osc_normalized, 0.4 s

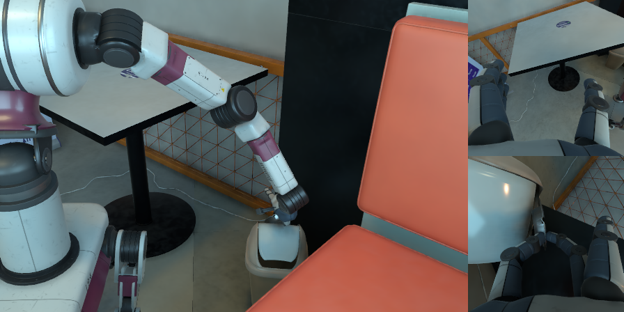R 363 -664 427, 68 0 -73, 71 26 66, 0, tips 0 -8 144, 23 87 142, 0 6 146, -23 87 142. L 496 454 942, 64 -66 -38, -76 -58 -28, 126, tips 0 76 145, 23 -74 147, 0 -74 147, -23 -74 147. Camera -817 -440 1334, 86 -5 -50, -5 -100 1

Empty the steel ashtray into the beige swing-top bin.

[0.086, 0.040, -0.108, -0.202, 0.334, -0.043, 1.00, 0.000, 0.000, 0.000, 0.000, 0.000, 0.000, 0.000, 0.000, 0.000, 0.000, 0.000, 0.000, 0.000, 0.000, 0.000, 0.000, 0.000, 0.000, -1.00, 0.000, 0.000, 0.000, 0.000, 0.000, 0.000, 0.000, 0.000, 0.000, 0.000, 0.000, 0.000]
